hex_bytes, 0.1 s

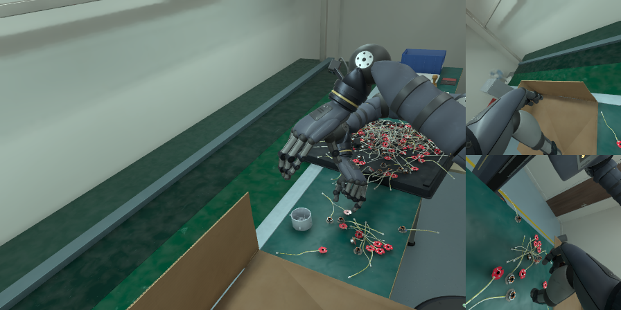R 278 677 871, -35 90 -25, 58 0 -81, 34, tips 15 12 124, 15 78 125, 6 43 75, -10 41 66, -22 39 60. L 125 388 639, 0 100 0, 98 0 20, 96, tips 15 12 123, 21 -106 124, 4 -106 125, -13 -107 122, -28 -104 102. Camera 765, -5 48 87, 100 9 0

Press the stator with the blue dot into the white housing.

8BC8DD7C28128C981EB838007D7800800800800800800800800800800800800800800800800800800800000800800800800800800800800800800800800800800800
